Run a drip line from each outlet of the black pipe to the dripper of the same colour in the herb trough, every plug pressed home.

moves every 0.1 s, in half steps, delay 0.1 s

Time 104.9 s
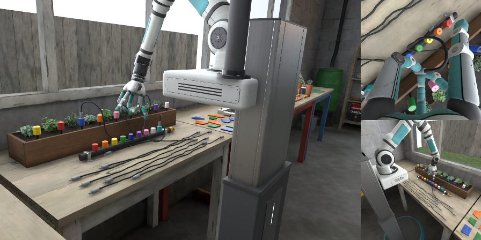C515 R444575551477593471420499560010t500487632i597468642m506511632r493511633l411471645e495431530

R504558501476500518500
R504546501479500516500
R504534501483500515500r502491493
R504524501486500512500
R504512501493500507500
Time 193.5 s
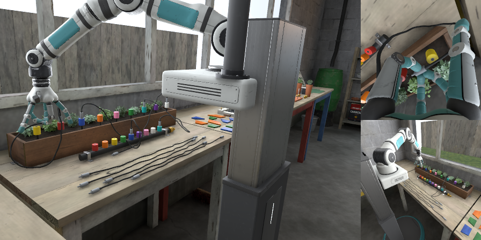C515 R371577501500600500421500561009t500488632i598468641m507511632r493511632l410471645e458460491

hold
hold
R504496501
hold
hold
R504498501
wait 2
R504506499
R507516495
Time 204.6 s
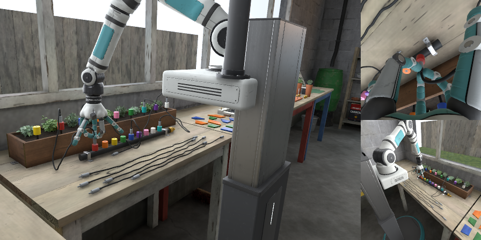C515 R416593512500600500421500561007t500489634i610464631m507509634r493509634l390464632e467443500

R508522499i494502505l506502505
R506516499i494502505l506502505
Ri494502504l506502505
Ri494502504l506502504
Ri494502504l506502504
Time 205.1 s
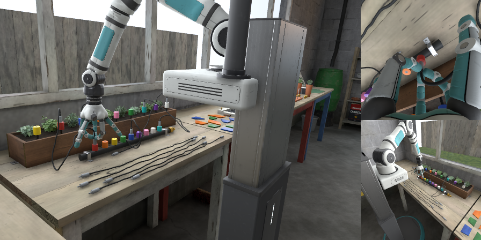C515 R416594513499600500421500561007t500489634i602467638m507509634r494509634l398467638e467444500

Ri493502504l503501502
Ri493502504l504501502
Ri493502504
R506514499t500520482m488484483r512484483l502501501
R504506501t500512488i504499498m492490489r507490489l495498497
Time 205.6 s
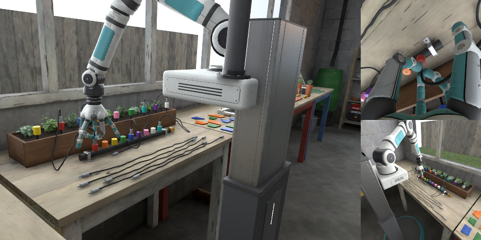C515 R416594513499600500421500561007t500489634i593470643m507509634r494509634l405469642e467444500

R502500500t500500496i513496492m499500496r500500496l487496491
Rt500493499m503505499r496506499l484495488
R504494503t500492499i513496491m504506499r495507499l487496489
R506480509t500492501i511497491r496506501
R510466514t500497501
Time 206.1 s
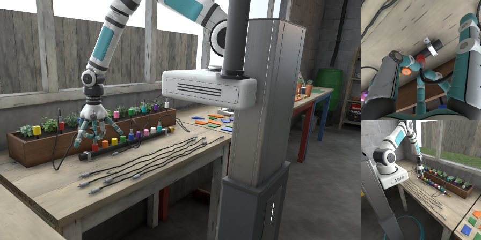C515 R416593513500600500421500561018t500483632i607465635m510513632r490514632l390464631e467443500

R509450516
R512438512500496500500
R517426497495484503500
R527432472493472505500
R541462440493466505500
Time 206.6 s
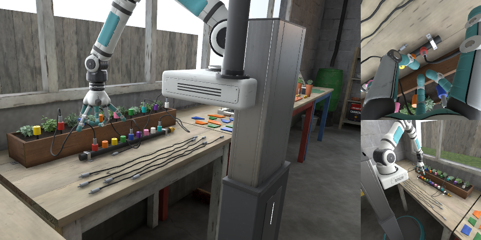C515 R419578514498600498416500554022t500481633i612464629m511515632r489515632l387463629e475433501

R552496418493464505500
R553516410491464504500
R545530421491466504500
R527554450491466504500
R510576479491466506500
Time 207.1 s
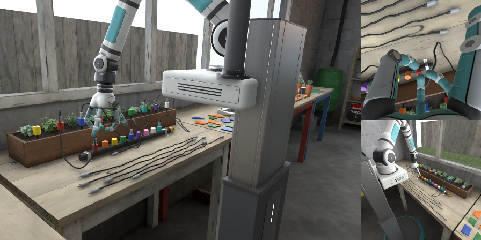C515 R430580494496599490403498524022t500481633i613464629m511515632r489515632l387463629e479426493

R496580499491464506500
R490572508491464506500
R490562510491464506500
R492554509493470505500
R495544507497482504500
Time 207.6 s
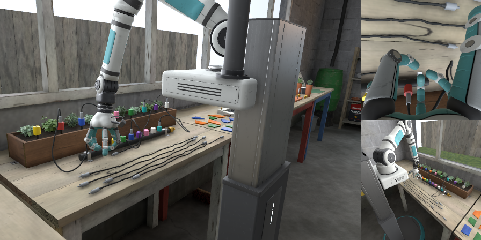C515 R428600494496598480400494493022t500481633i613464629m511515632r489515632l387463629e468442498

R497536504
R500526502
R502516500
R509508496
R516502491
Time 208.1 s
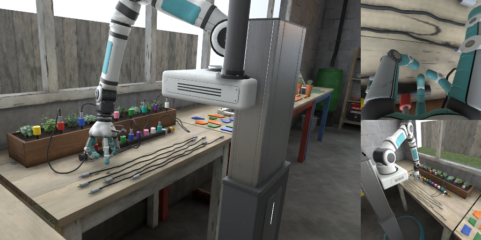C515 R428608494496598479401493488022t500481633i613464629m511515632r489515632l387463629e463450500

R521498486
R523496484
R526498482
R525498484
R523500486
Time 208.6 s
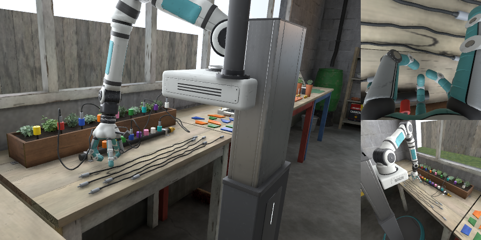C515 R433608490496598480401493488022t500481633i613464629m511515632r489515632l387463629e463449498

R518496489
R509484494500504500500
R502472502502512498500
R502464511505522497500
R508464522507530495500
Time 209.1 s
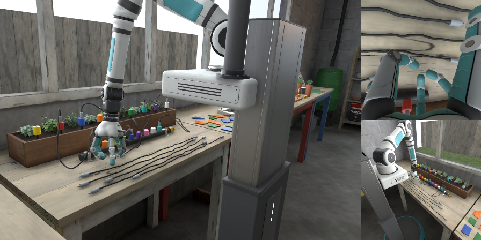C515 R435604489496598481400494494022t500481633i613464629m511515632r489515632l387463629e465446496

R515472539507534495500
R523484555507536493500
R525494564509536494500
R525498562509534496500
R524498557509534496500
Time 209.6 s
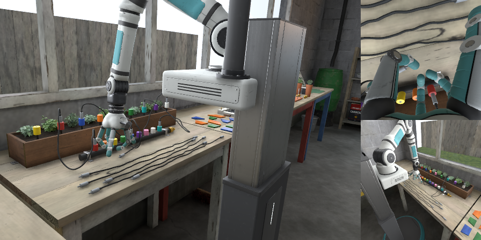C515 R439600502496599490403499525022t500481633i613464629m511515632r489515632l387463629e470440500

R523498553509534496500
R520500546509534494500
R518502538507534493500
R511504526507530495500
R507506516505522497500
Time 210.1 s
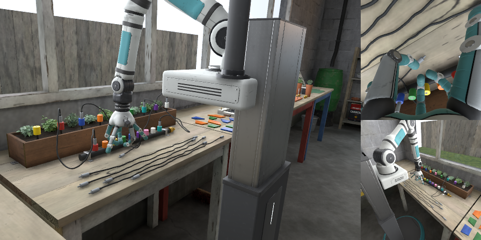C515 R444600514499600498416500554022t500481633i613464629m511515632r489515632l387463629e472439506

R505504507502512498500
R504500503502504500500
hold
hold
hold
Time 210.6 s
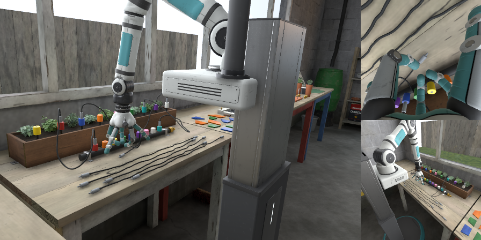C515 R444601516500600500420500560022t500481633i613464629m511515632r489515632l387463629e471440507

hold
R502512500500494500500
R500528500500488500500
R498538502500486500500
R498538502500486500500
R502534502500488500500
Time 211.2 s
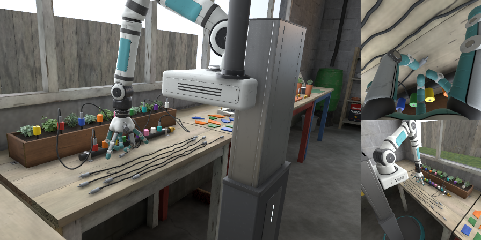C515 R444607516500600500415500553022t500481633i613464629m511515632r489515632l387463629e468445508

R502528500500488500500
R502520500
R502514500
R500508500
R502502500
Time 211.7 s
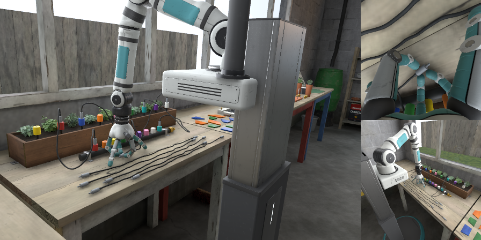C515 R443614516500600500412500547022t500481633i613464629m511515632r489515632l387463628e465451509

Rl501500501
hold
hold
Rt500502499m499499500r501499500
R502500500t500505499m497496500r503496500
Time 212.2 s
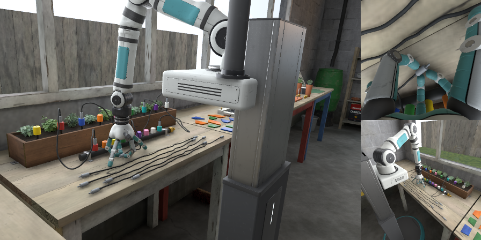C515 R443614516500600500412500547022t500481633i613464629m511515632r489515632l387463628e465452509

Rt500505500l500501501
Rt500505500m497496500r503496500
Rt500499500m497496500r499500500
Rm497496500
Rm497496500
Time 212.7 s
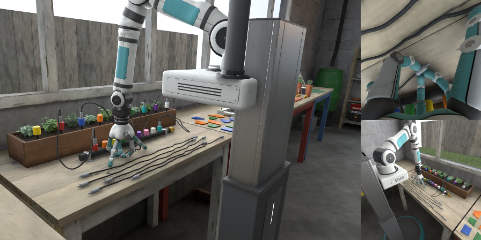C515 R443614516500600500412500548014t500485633i613464629m508511633r491513633l386463628e465452509

Rt500505498i499500501m499499498r503496498l502501502
Rt500508496i495501504m498497496r505494496l504501504
Rt500511494i494502505m496495494r506492494l507502506
Rt500509494i494502505
Ri494502505l506502505
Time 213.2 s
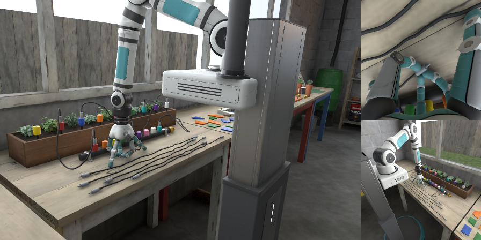C515 R443614516500600500412500548010t500487632i608465633m506510632r492512632l390464632e465452509

R500498500t500508494i494502505l506502505
Ri494502505l506502505
R502496500i494502504l506502505
R506484499i494502504l506503505
R515468497i494502504
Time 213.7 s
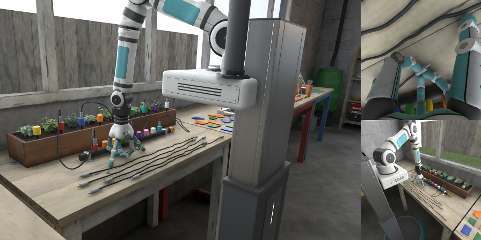C515 R443613516500600500412501548010t500487632i603466637m506510632r492512632l396466637e465451509

R535458488i494502504
R560454482i493502504
R581456488i493502504
R595460505498502498500
R596466532497504495500i495502503
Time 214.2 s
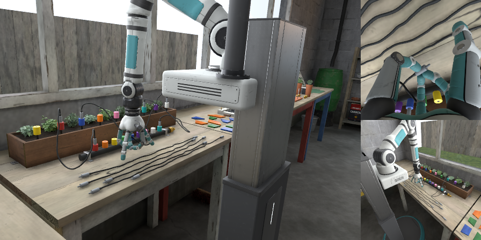C515 R457602513500600500412500547010t500487632i594469643m506510632r492512632l400468640e471440508

R592472555495504493500
R584476572497504495500
R577476579498506500500
R563462581503504505500
R545446579505504505500
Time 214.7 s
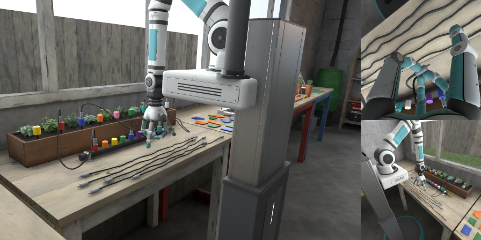C515 R479595530502600497414504551010t500487632i590471645m506510632r492512632l400468640e486432522

R518426570504504503500
R492414564502504500500
R470410555502504500500
R456412551502506500500
R444422553
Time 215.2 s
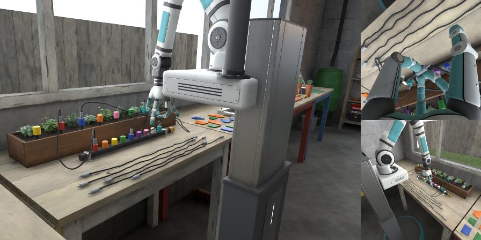C515 R478574548500600500416500554010t500487632i589471645m506510632r493512632l400468640e504418521

R433434555500504500500
R424450559500504500500
R418462562500504500500
R415474564500504500500
R415482566500504500500
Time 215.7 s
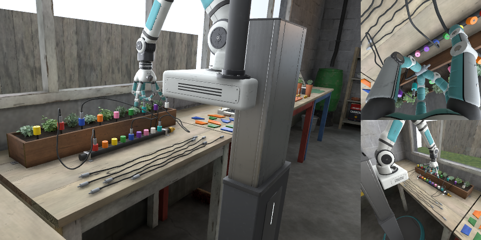C515 R458560563500600500418500557010t500487632i590471645m506510632r492512632l400468640e505417518

R415494566500504500500
R417508564500504502500
R433534555500504502500
R452556540502504502500
R474566522
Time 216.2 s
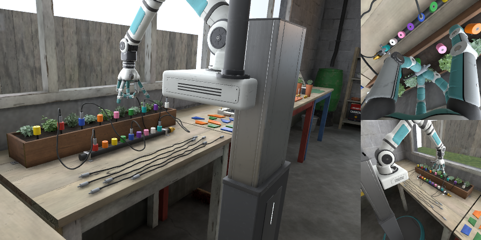C515 R437564580501600499420501560010t500487632i590471645m506510632r492512632l400468640e493430527

R490564508
R500550500
R502534498
R502518498
hold
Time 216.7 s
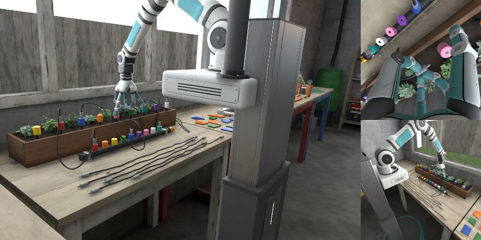C515 R434577581500600500421500561010t500487632i590471645m506510632r492511632l400468640e487441533

hold
hold
hold
hold
hold
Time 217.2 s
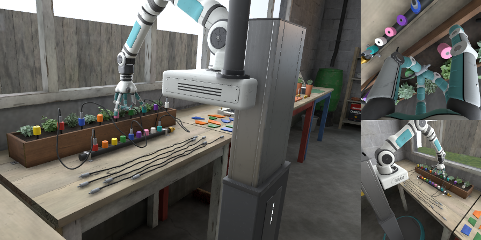C515 R434578581500600500421500561010t500487632i590471645m506510632r492511632l400468640e486441533

hold
hold
hold
hold
hold
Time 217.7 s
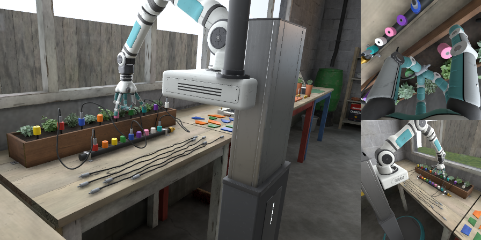C515 R434578581500600500421500561010t500487632i590471645m506510632r492511632l400468640e486441533

R502506500
R502514500
R504516501
R504516501t500507495r504494496
R506516503m497494495r503495497
R507514505t500507496
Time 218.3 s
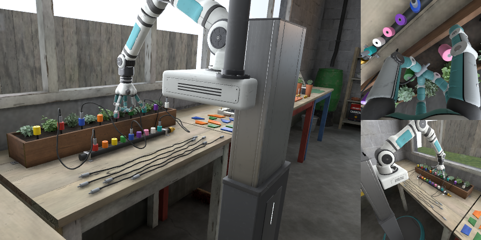C515 R434580582500600500421500561009t500487631i590471645m506510632r493511631l400468640e485443534

R507510507m498493495
R505504505t500506496
R502482500
R503456494500500498500
R517434485507500493500
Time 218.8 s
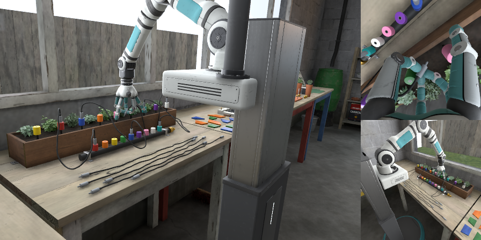C515 R435582582500600500421500561009t500488631i590471645m506511632r493511632l400468640e486444535

R537430474514500488500
R564448461519500485500
R587476457521500484500
R598502477522500482500
R597518505522500482500
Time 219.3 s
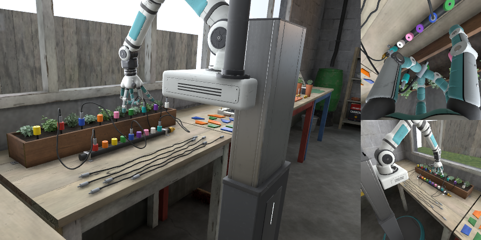C515 R448569575510599513421500561009t500488631i590471645m506511632r493511632l400468640e491429524

R588532532524500482500
R577542548524500482500
R555554543524500482500t500506497m497492494r503496497
R535562529524500482500
R516562511524500482500
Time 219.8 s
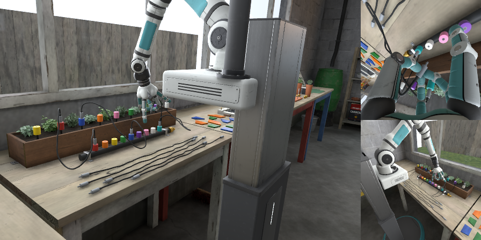C515 R469578583525591533421500561009t500488631i589471645m506511632r493511632l400468640e491432528

R506556503524500482500
R500544500519500485500
R500530500516500489500
R502516498
R502504498
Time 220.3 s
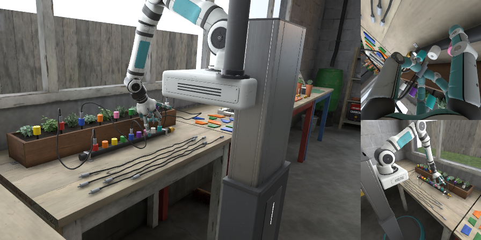C515 R471591585538579549421500561009t500487632i589471645m507511632r493511632l400468640e479448530

R502498500500500500500
hold
hold
Rt500507495m496494495r503494496
hold
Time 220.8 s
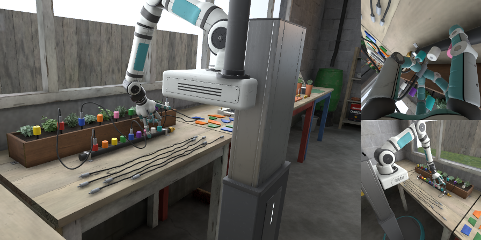C515 R471592585539578550421500561009t500487632i589471645m507511632r493511632l400468640e478449530

hold
hold
hold
hold
hold
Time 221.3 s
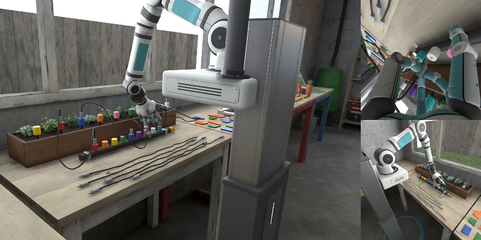C515 R471592585539578550421500561009t500488632i589471645m506511632r493511632l400468640e478449530

hold
R502504500503500505500
R502510500509500508500
R504512499510502510500t500506496m497494496
R502512500508502510500
